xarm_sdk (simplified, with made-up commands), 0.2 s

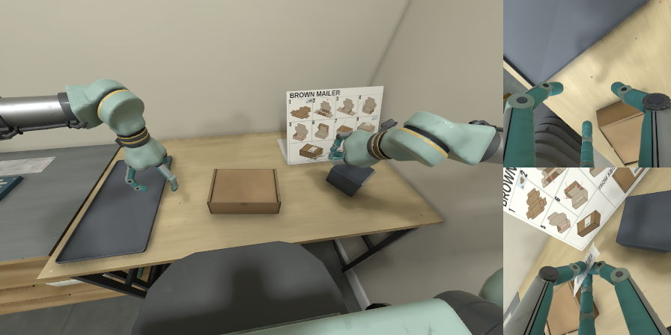R 460 -319 190, 69 5 -72, -71 -13 -69, 0, tips 0 -10 146, 6 3 146, -6 3 146. L 461 214 140, 0 0 -100, 99 -11 0, 81, tips 0 49 147, 42 -24 147, -42 -24 146. Base. Camera 105 -12 530, 69 -9 -72, -13 -99 0
right.set_servo_cartesian([459.8, -319.3, 190.2, -135.9, -3.0, -82.6])
right.set_gripper_position(0)
right.move_thumb(0.0, -10.1, 145.8)
right.move_index(5.8, 3.0, 145.9)
right.move_middle(-6.5, 3.1, 145.9)
left.set_servo_cartesian([461.4, 214.0, 140.0, -180.0, -0.1, 83.8])
left.set_gripper_position(487)
left.move_thumb(0.0, 48.9, 146.5)
left.move_index(42.0, -24.2, 146.5)
left.move_middle(-42.2, -24.2, 146.2)
base.move(0.0, 0.0, 0.0)

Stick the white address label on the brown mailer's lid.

right.set_servo_cartesian([473.0, -254.9, 192.9, -136.7, -3.9, -88.3])
right.move_thumb(0.0, -6.0, 143.8)
right.move_index(-0.1, 0.0, 142.6)
right.move_middle(-0.3, 0.4, 142.4)
left.set_servo_cartesian([461.5, 214.3, 139.8, -180.0, 0.0, 83.8])
left.set_gripper_position(490)
left.move_thumb(0.0, 48.7, 146.6)
left.move_index(41.8, -24.1, 146.5)
left.move_middle(-41.9, -24.0, 146.3)
